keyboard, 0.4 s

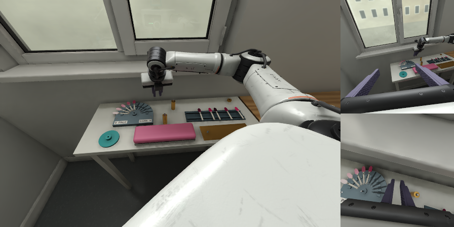R -71 362 519, -11 86 49, 98 0 21, 20. L -347 103 -34, 5 32 94, 100 -2 -4, 128. Base. Head -40 45. Camera 470, 0 71 71, 100 0 0

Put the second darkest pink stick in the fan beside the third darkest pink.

R> d95 s10 e2
